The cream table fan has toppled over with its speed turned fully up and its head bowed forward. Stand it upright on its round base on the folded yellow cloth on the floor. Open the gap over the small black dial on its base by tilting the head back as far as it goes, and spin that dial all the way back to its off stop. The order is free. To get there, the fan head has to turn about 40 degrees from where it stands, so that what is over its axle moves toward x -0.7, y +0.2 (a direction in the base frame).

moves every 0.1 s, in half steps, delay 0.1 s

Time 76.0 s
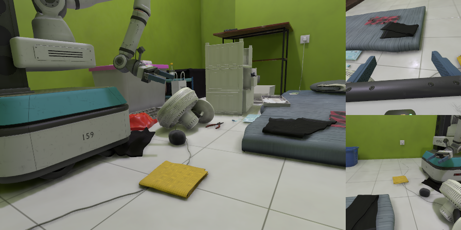C510 R494505485591534476470511405110e470397513

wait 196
R508498490498512495500
R518496481496524491500
R519496478496534486500
R516494477498538486500
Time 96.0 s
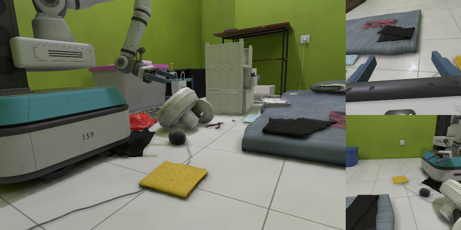C510 R496505482589530466461511409110e468398516

R512496477500538485500
R509496476501538484500
R503498479504538485500
R502498481506538484500
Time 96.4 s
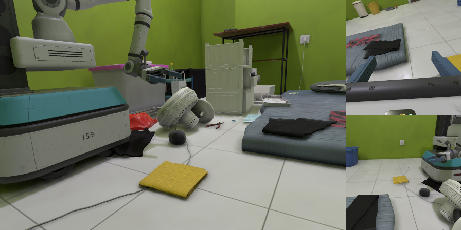C510 R499504477579521443440517422110e467400519

R499500483508536483500
R494502483508536483500
R493502484509536485500
R492504486510536484500
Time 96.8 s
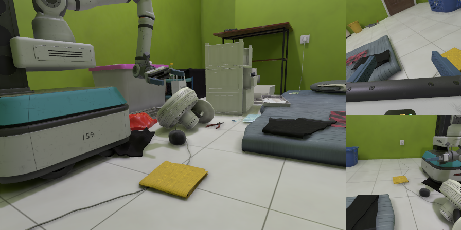C510 R498504474564516425424529441110e467401521

R490506487512536483500
R489508490512536483500
R489510490510536484500
R487512491510536484500
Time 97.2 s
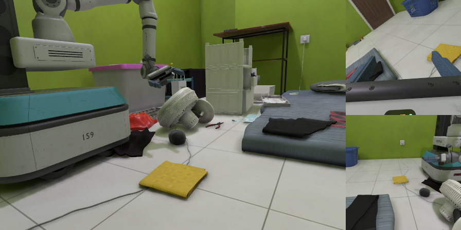C510 R496505472545517412416542464110e467403520

R485512491512536483500
R484512494512534483500
R485514496510534484500
R485514496510536484500
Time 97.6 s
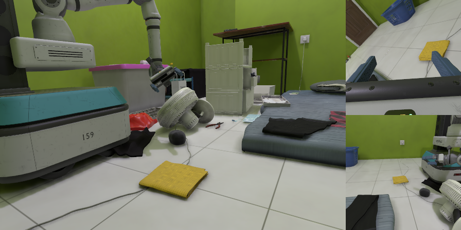C510 R493508470525520405416553489110e469404518

R485514496513536485500
R484516499513536485500
R483516501510536484500
R483518501510536484500
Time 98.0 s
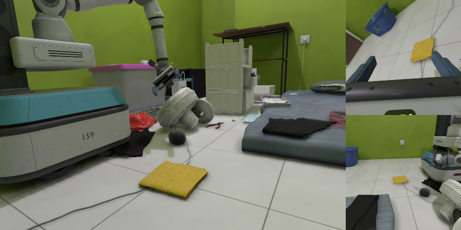C510 R490511470502527404423562515110e471405515

R485518500511536486500
R486518502511538486500
R486518504509538487500
R485518505509538487500
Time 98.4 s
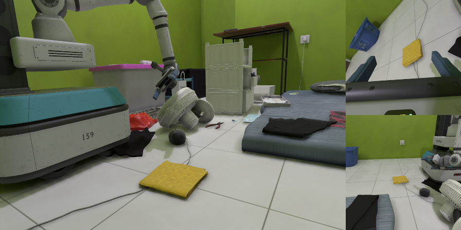C510 R487515470481535408437567538110e473406510

R485518505508538488500
R487516506508538488500
R488516508508538490500
R489516509510538489500
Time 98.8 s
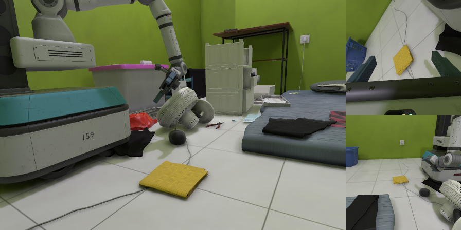C510 R484519471461542418455569557110e476407505

R489516509508538490500
R490516511507538490500
R490516511507540492500
R492514512507538492500
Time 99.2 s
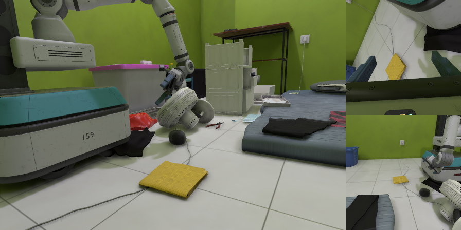C510 R482522474444549434477568570110e479408498

R496508506505524496500
R499504503
hold
hold
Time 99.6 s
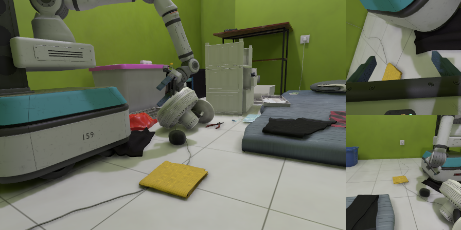C510 R481524475436553444490566574110e480409495

hold
R496504506504516498500
R494510511506532495500
R493514514508540494500
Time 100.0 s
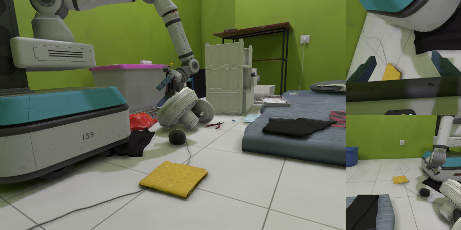C510 R480524476433554449495565576110e480409493

R496514515506540495500
R497512517507540497500
R497510517507540497500
R499508518508540498500
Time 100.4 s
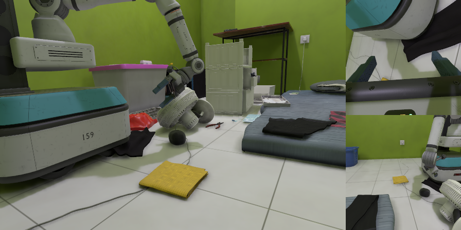C510 R479527479423558472519562577110e482410485

R499508518508540498500
R501508517509540500500
R502508519507540501500
R505508520507540501500
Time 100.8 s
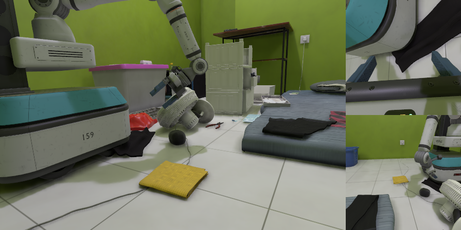C510 R479529483419559498540557571110e483412477

R505506520507540501500
R505504520510540502500
R506504519510540502500
R508504518511540504500
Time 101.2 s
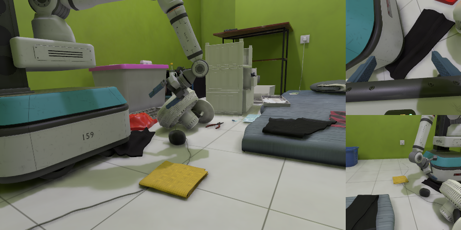C510 R480530487421557523558555561110e484413470

R509504520509540505500
R511502519509540505500
R511502519509540505500
R512502517509540505500
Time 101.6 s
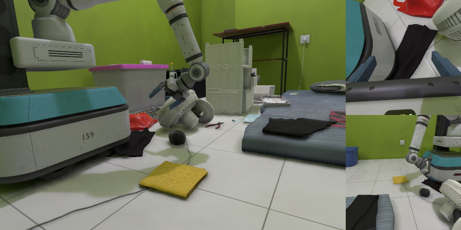C510 R482530491430553548571554545110e484415463

R513504518509540505500
R515502518509540505500
R514504516510540507500
R516502515510540507500
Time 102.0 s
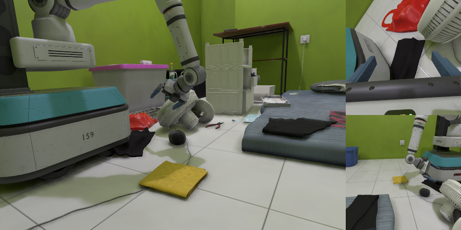C510 R485531495444547569579555527110e484417456

R516504515508540507500
R517506512508538507500
R516508510508538507500
R514510511506540508500
